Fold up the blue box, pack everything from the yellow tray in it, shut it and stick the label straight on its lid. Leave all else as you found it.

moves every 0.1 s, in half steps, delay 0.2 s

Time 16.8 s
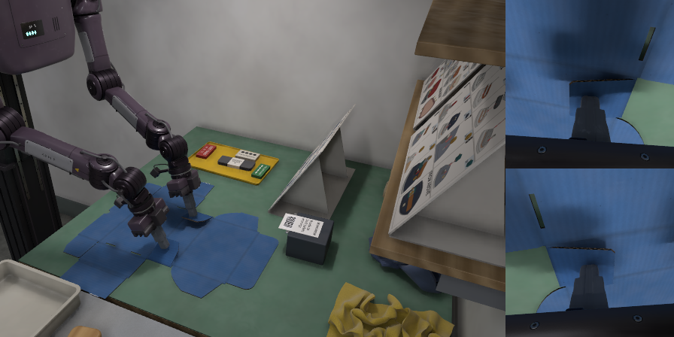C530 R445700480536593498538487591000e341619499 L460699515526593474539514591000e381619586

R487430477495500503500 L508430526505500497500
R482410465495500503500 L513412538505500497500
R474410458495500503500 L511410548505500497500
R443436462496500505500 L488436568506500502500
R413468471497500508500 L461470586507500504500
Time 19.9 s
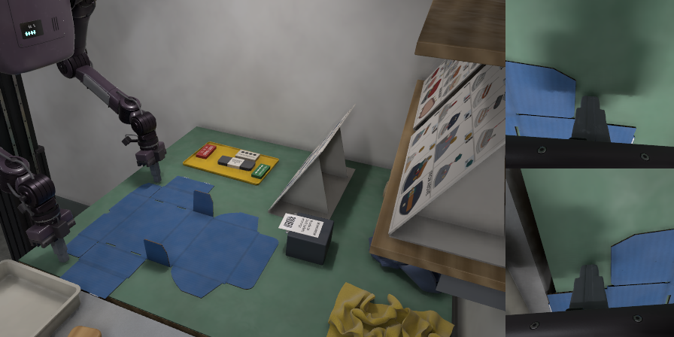C530 R378702468516598493539500592000e294613509 L422702571516598493539500592000e344613622

R501502523 L491504489
R504500520 L492500487
R504496514 L492496487
R501490509502500501500 L496488492
R504472512 L494472487496502501500
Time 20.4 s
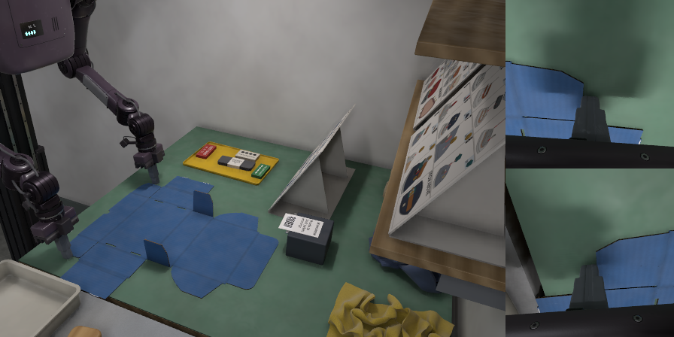C530 R379702472516598492539501592000e293613508 L420702569516598493539500592000e345613622

R506450519505500497500 L489452482493502502500
R510440533508500496500 L483440469493500502500
R516440546508500496500 L478438457493500502500
R508466521 L487464481495502503500
R484504459500500500500 L516504539500500500500
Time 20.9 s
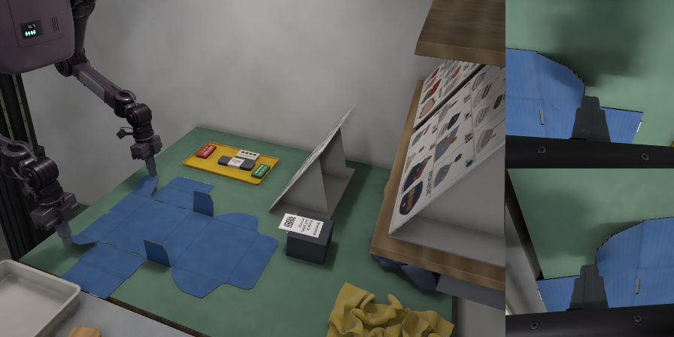C530 R381690478517598496539497592000e290611510 L418690563515598490539504592000e341611622

R473542441497500503500 L524544561504500499500
R481570462495500503500 L516572541505500497500
R495566490 L505564510
R503534511 L496532488503500499500
R509492524 L487492477500500500500
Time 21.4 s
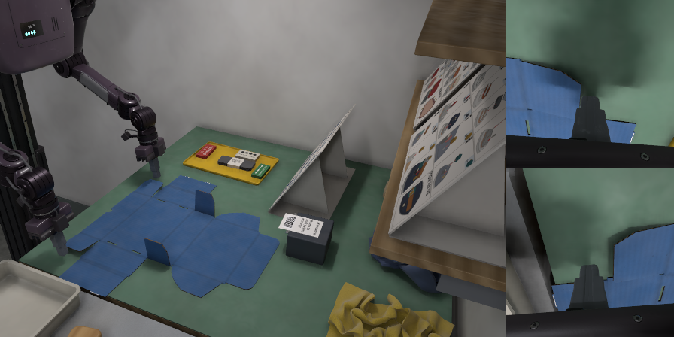C530 R378702470516599494540499592000e294613510 L421702571516598492539501592000e342612621

R509456530503500499500 L484456472496500501500
R514438540505500497500 L479438461493500502500
R522442556507498498500 L474440445493502502500
R527458570508498496500 L468456432492502504500
R532478580509498497500 L464478425492500504500
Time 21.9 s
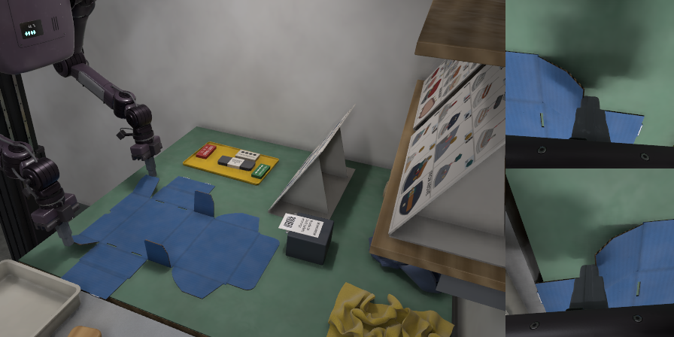C530 R382689479517598496540497592000e291611510 L417689561515598489540504592000e341611622

R533494572509500497500 L471494429492500504500
R530508567508500496500e515504507 L473508434492500504500
R524526561506500496500e519504513 L473524441493500502500
R518540552505500497500 L475538448493500502500
R515544539505500497500 L481544462495500503500
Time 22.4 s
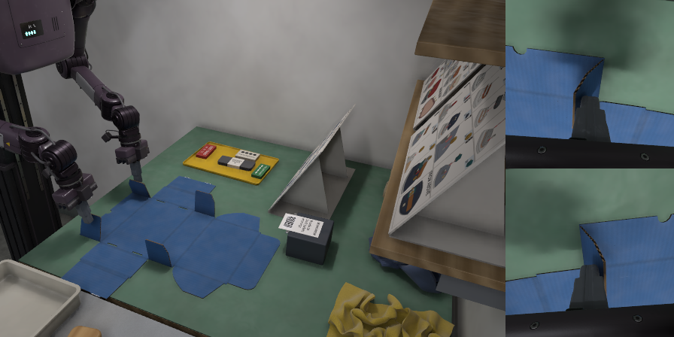C530 R389690497520598503539490591000e293612510 L410690544512598483539511591000e345614619

R508544526505500497500 L487544475496500501500
R504532514 L492532487
R500514506 L495514496
R495482496 L500484506
R489446482497500501500 L506446519503500499500
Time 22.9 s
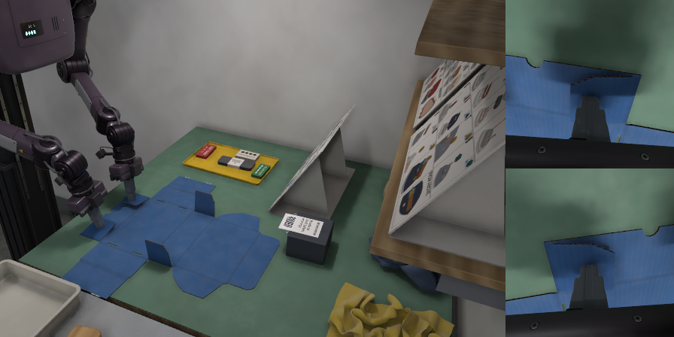C530 R392700503521598505539486591000e298613513 L407700538511597480539514591000e346615614

R485420470495500503500 L512418534505500497500
R482408460493500502500 L516408541507500498500
R505426466493500502540 L508426545506500494530
R549464485495500503540 L489464539504500482500
R582490495497500503540 L476492534502498475500
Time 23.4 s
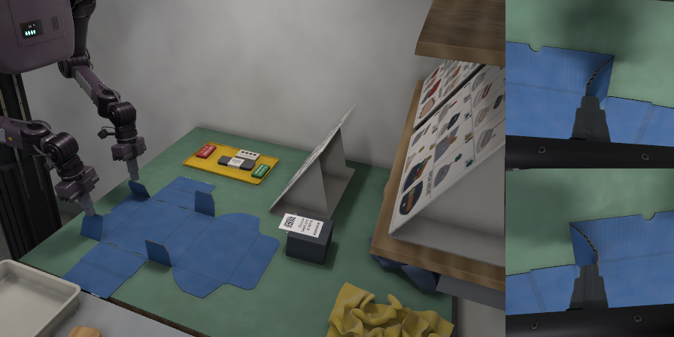C530 R392680495520598501539491592000e292612505 L409680547516597484540508591000e345612624

R590498501497500503540 L473500535502498475500
R592500503495500503540 L479502531502500482500
R588502502495498503540 L488502517
R578514501496500501540
R565538501498500499540
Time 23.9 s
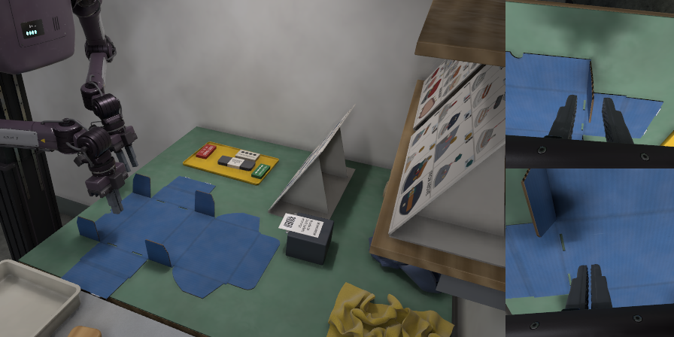C530 R415680495517599497539496592018e316620496 L405680554531594486540501592030e362605643

R544560500497500501540
R520574503496500501540
R502572501496500499535
R496554501498500499500
R496536501
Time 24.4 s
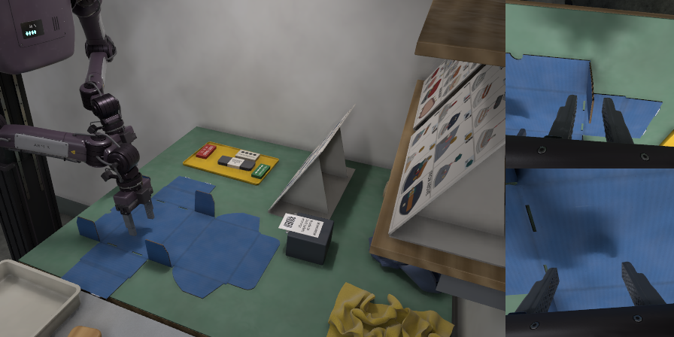C530 R425697495516599494539500592090e330620498 L404680554531594486540501592030e362605643

R496524499
R496514499
R498506499
hold
hold
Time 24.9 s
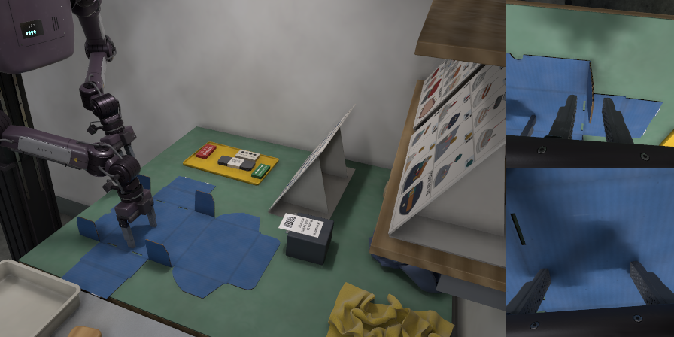C530 R425702495516599493540500592096e331620499 L404680554531594486540501592030e362605643

hold
hold
R498516499
R498524499
R496526501
hold
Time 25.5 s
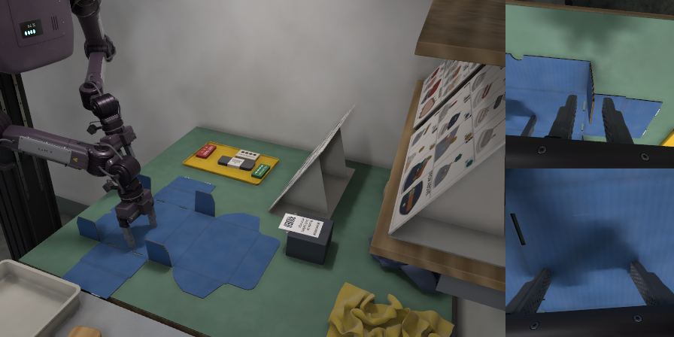C530 R425702495516598493540500592096e332620500 L404679554531594486540501592030e362605643

hold
hold
hold
L504500499
L505500497
hold
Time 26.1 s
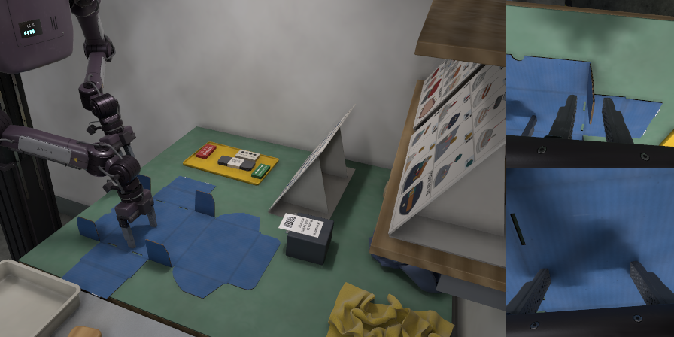C530 R425702495516598493540500592096e332620499 L404680554531594486540501592030e362605643

hold
hold
L510518495
L519534494
L521540494e497512484
L519536494e501510485
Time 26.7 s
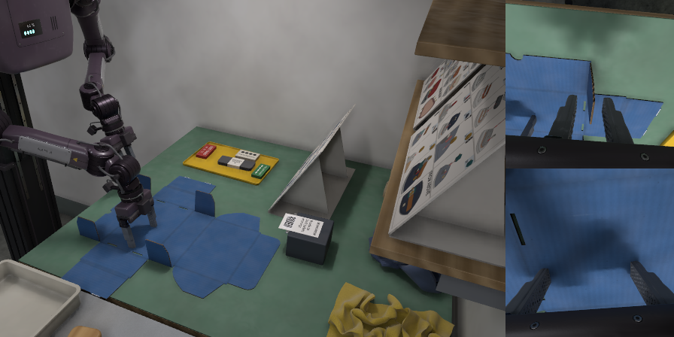C530 R425702495516598493540500592096e332620499 L406683554531594486540500592030e360607641

L513520494e499506489
L503506497e499502496
hold
L502500501500500500494
hold
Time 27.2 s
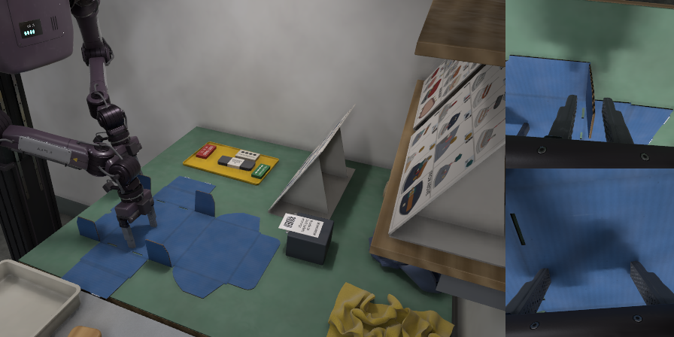C530 R425702495516599493540500592096e332620499 L408688553531594486540501592030e360608639

hold
hold
hold
L503500499500500500494
hold
L501502498500500500494
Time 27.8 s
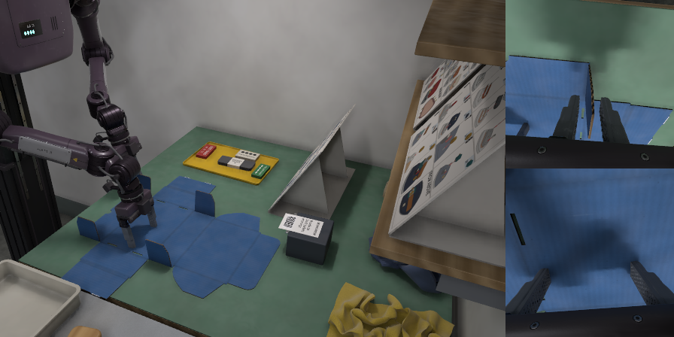C530 R425702495516598493540500592096e332620499 L408688553531594486540501592018e360608639

hold
L503500499500500500496
hold
L503500499502500501497
hold
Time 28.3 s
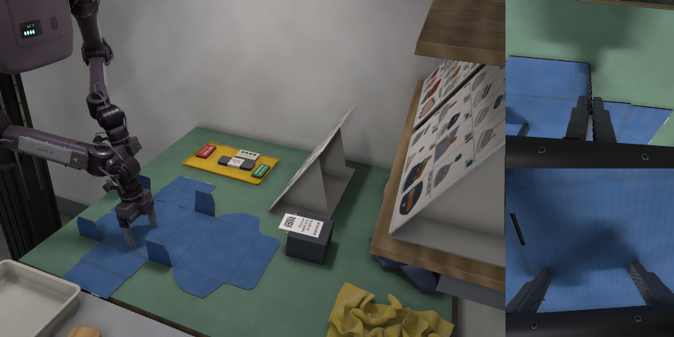C530 R425702495516598493540500592096e332620499 L408688553532594486540501592006e360608639

hold
L504500501
L513494498501500503500
L524484491503500505500
L540476482504498506500
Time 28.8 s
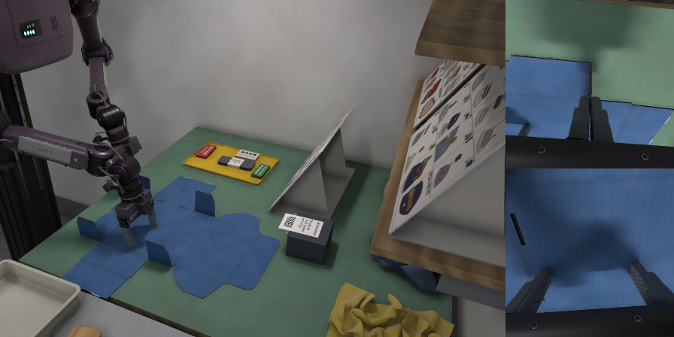C530 R425702495516598493540500592096e332620499 L409688552529595486540501592002e360609638

L552472475506498508500
L563478470503498509504
R492526499 L566486465503498509500
L566500465503498509500
L566512465503498509500
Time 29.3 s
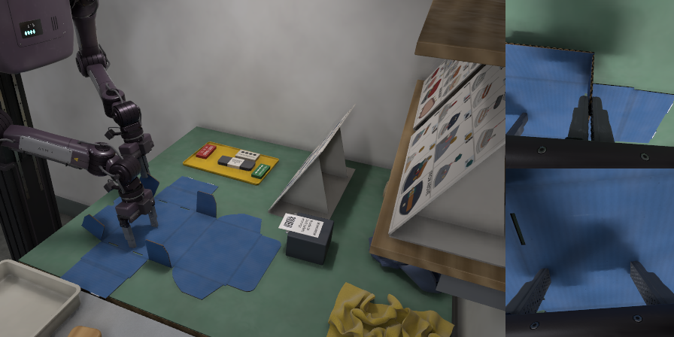C530 R426702496517598493541500591096e332620500 L421683547519598492540499591003e358615624

L559524467503496509500
L554534470503496509500
L546544471502498507500
L536548474501498504527
L520534484
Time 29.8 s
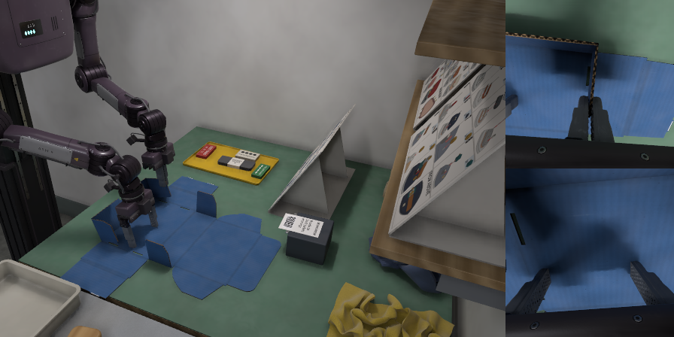C530 R426702496516598493541500591096e332620500 L436689540509600496540500591003e366620603

hold
hold
hold
hold
L503494499
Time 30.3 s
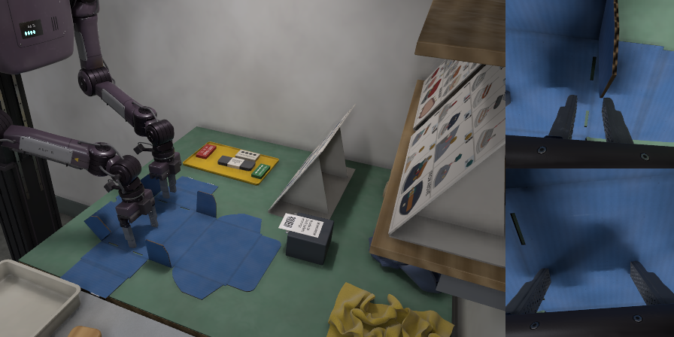C530 R426702496516598493541500591096e332620500 L438693538508600496540500592030e369621600

L510462495498500493500
L525430489494500487500
L549434480492500485500
L570458473494500485500
L585482467494500485500
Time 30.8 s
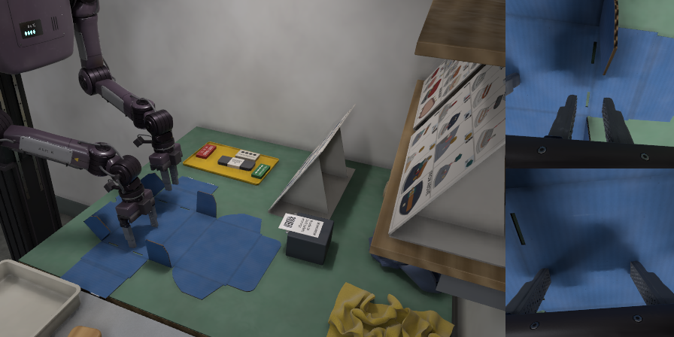C530 R426702496516598493541500591096e332620500 L446681535518598492539500592030e370620602

L590496463492500485500
L592502463493500483500
L583504466494500485500
L551502479497500491500
hold
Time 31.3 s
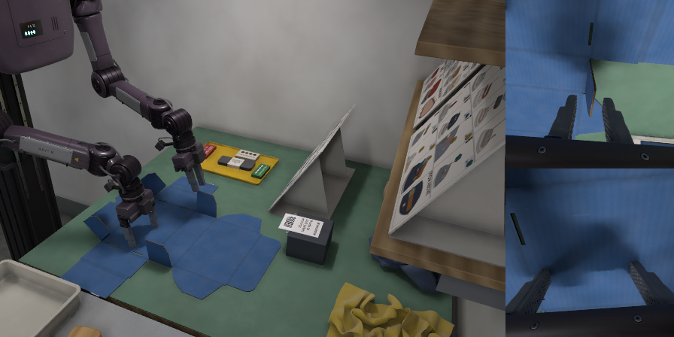C530 R426702496516598493541500591096e332620500 L468680527530595487539500592030e384619594

hold
L498500499498500499500
hold
hold
hold
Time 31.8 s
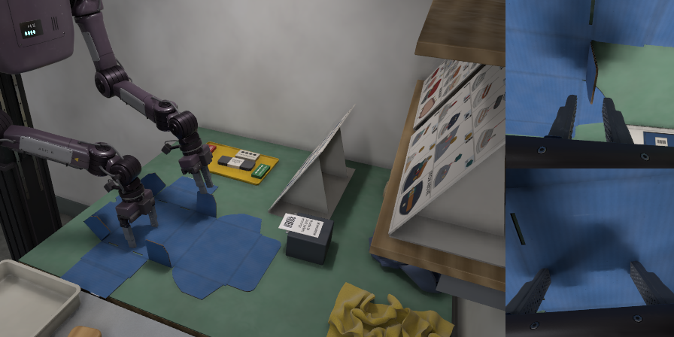C530 R426702496516598493541500591096e332620500 L470680526532594486539501592030e385618593

hold
L498502499
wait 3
R492516499
R491510501 L499500502
R490508511500494500500 L495498515
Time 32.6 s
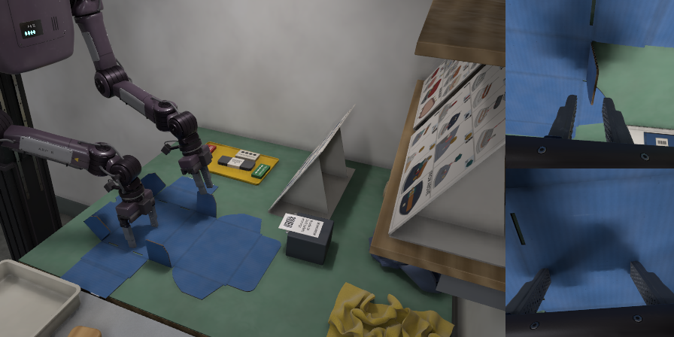C530 R426702496516598493541500591096e332620500 L470680526532594486540501592030e385618593

R485508525500492500500 L488498530500498500500
R484508535 L484500537500496500500
R484508535499494502500 L487500534500496500500
R491508522 L495500522
L497500508
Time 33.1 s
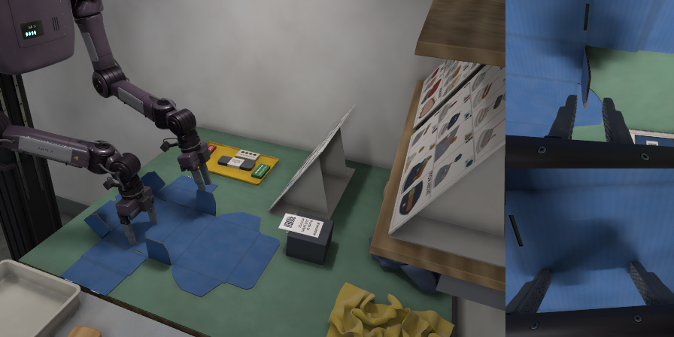C530 R424702501516598493537500593095e330620500 L467680533532594487537500593030e381620598

R494508504 L500500500
hold
R495510503 L501500496
R495516503 L511506480500506500500
R495524503 L521512463500510500500
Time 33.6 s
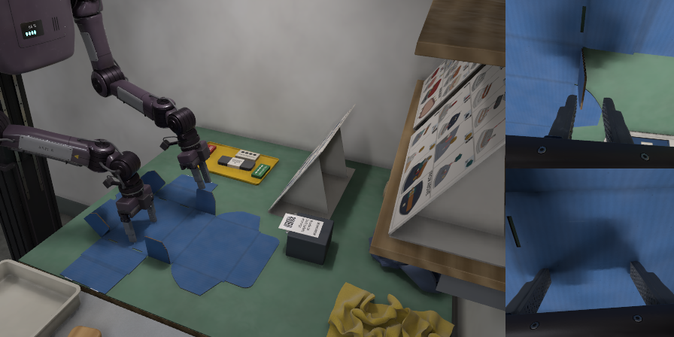C530 R424702502516599494537500593096e330620500 L468680533532594487537500593030e381620598

R495526503 L521522469500508500500
L514530484
L512532496
L511528497
L506518500
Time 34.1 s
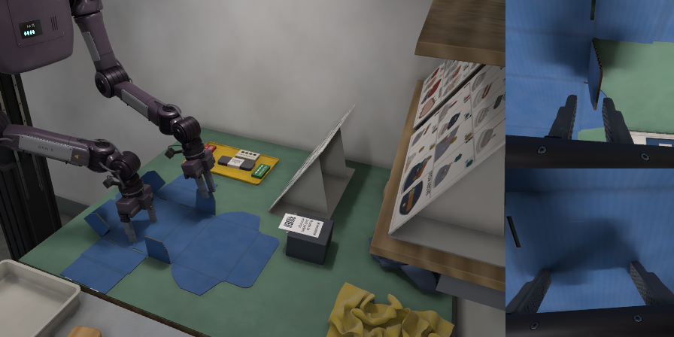C530 R424702502516599494537500593096e331620500 L472687527531594485542500591030e387618592

hold
hold
L500500500500500500494
L500500500
hold
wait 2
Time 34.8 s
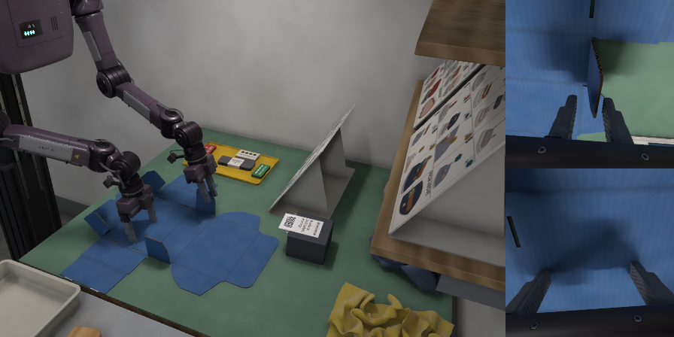C530 R424702502516599494537500593096e331620500 L473689527531594485542500591030e388618591

L500500500500500500494
hold
L502500501500500500494
hold
L502500501500500500496
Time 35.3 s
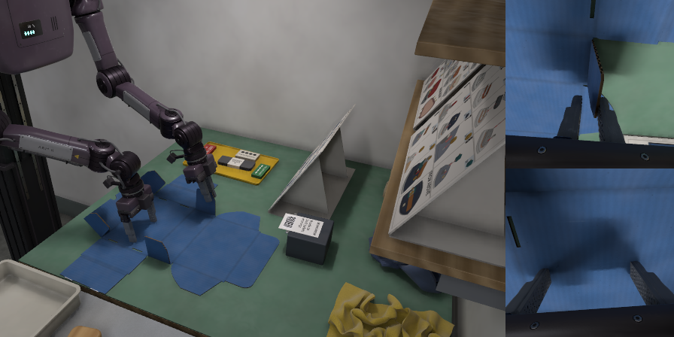C530 R424702502516599494537500593096e331620500 L473689527531594485542500591012e388618591

hold
L500500500500500500497
hold
R500500500500500500500 L501500503500500500500
hold
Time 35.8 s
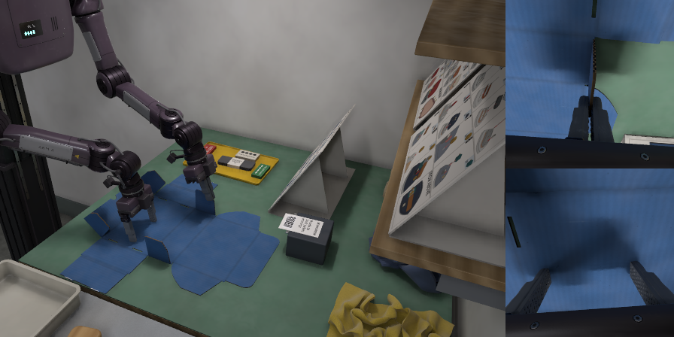C530 R424702502515599494537500593096e331620500 L473689526531594485543501590003e388618591

hold
hold
hold
R496512501500500500494
R497522501
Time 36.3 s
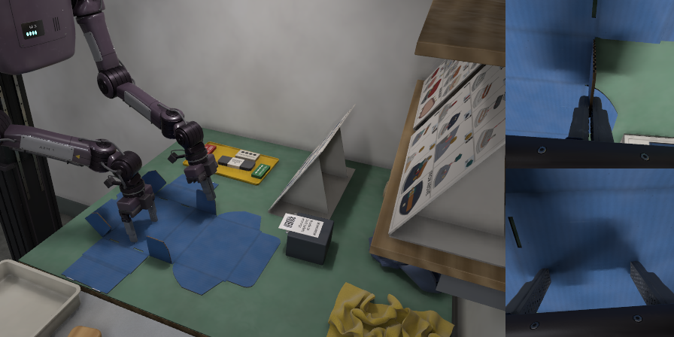C530 R425702502516599494537500593096e331620500 L473689527531594485543501590002e387618591

hold
R498524499
R496524499500500500494
hold
R496524499500500500494
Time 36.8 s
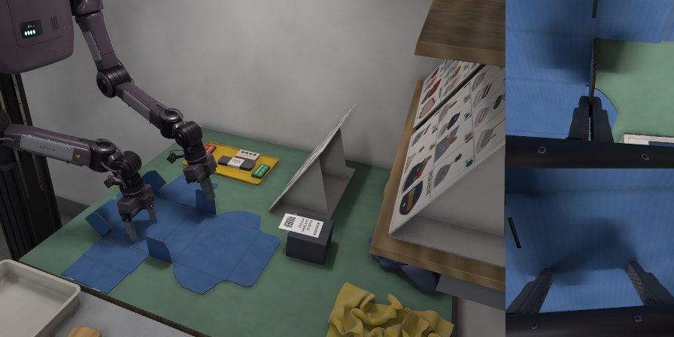C530 R425702502516599494537500593088e332620501 L473689527532594485543500591002e388618591

hold
R494524498500500500494
hold
R494524498500500500494
hold
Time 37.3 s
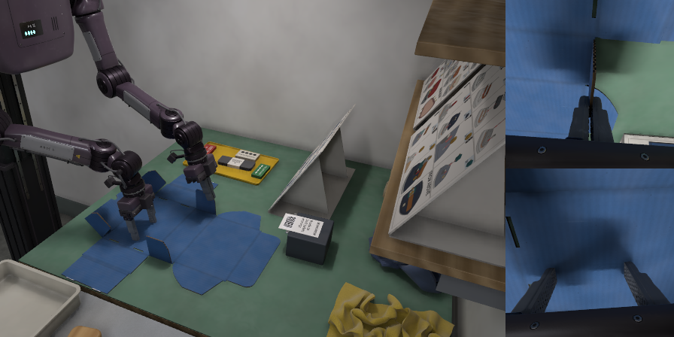C530 R425702502516599494537500593078e332620501 L473689527531594485543500590002e388618591

R494524498500500500494
hold
R494524498500500500494
hold
R492524497500500500494
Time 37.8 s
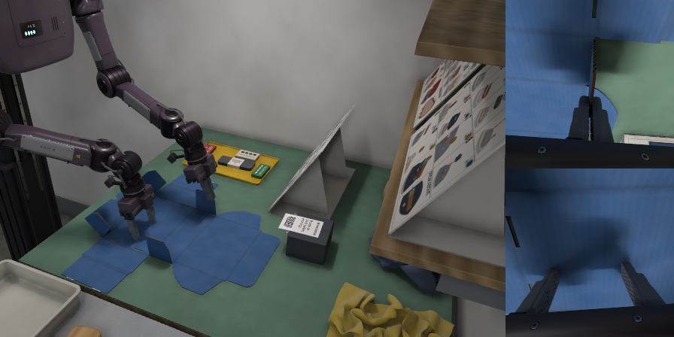C530 R425702502516599494537500593072e332620501 L473689527531594485543500590002e388618591

hold
R492524497500500500494
hold
R492524499500500500494
hold
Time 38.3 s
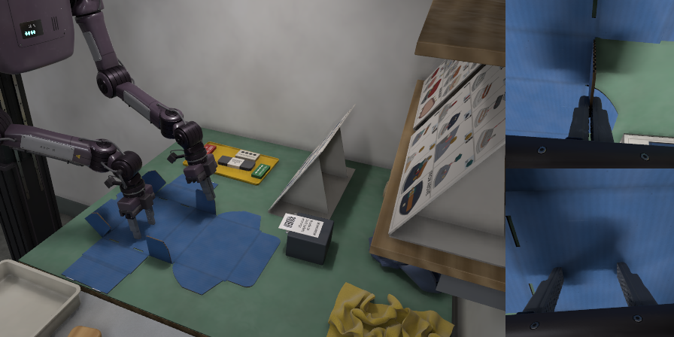C530 R425702502516599494537500593064e332620501 L473689527531594485543500590002e388618591

R494524500500500500494
hold
R494524500499500502493
hold
R492524497500500500533 L497500501
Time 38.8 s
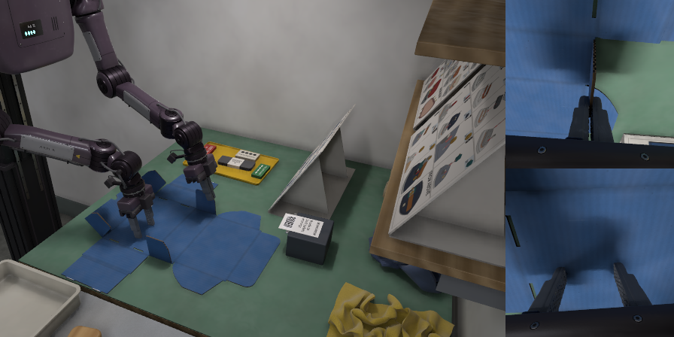C530 R425702502516598493537500593052e332620501 L473689527531594485543500590002e388618591

L489494507501498503500
L478486516503498503500
L463478522504498506500
L454476525506498508500
L449478521506502508500
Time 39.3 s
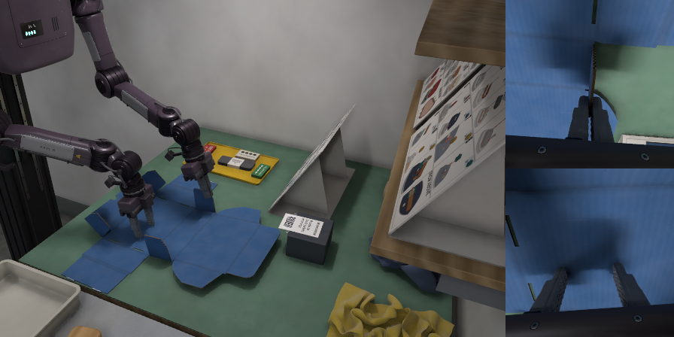C530 R425702503516598494536500593070e332620501 L469687529530594486541500591003e384619594

L443484519506504508500
L441496520505504510500
L441508520505504510500
L441520520505504510500
L441532518505504510500
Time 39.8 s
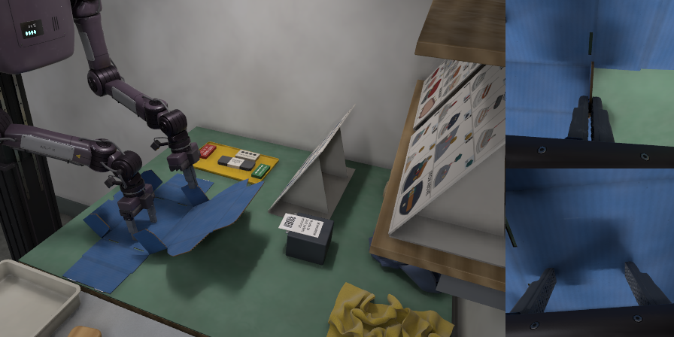C530 R425702502516598494536500593083e331620501 L454683536525596489540500592003e375620601

L446542518505502510500
L455548515505504510500
L473548506
R493514496 L490540499
R492482493 L502528494
